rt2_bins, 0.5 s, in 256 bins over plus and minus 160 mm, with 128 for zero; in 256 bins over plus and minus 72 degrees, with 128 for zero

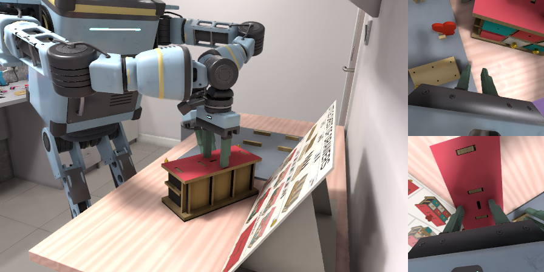R 561 6 117, -1 0 -100, -99 17 1, 57. L 430 120 70, 37 -6 -93, -17 -99 0, 24. Base. Camera 1037 -539 426, -65 68 -33, 72 70 3

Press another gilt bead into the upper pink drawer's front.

0 128 128 128 128 128 128 123 104 202 126 139 187 131 199 128 128 128
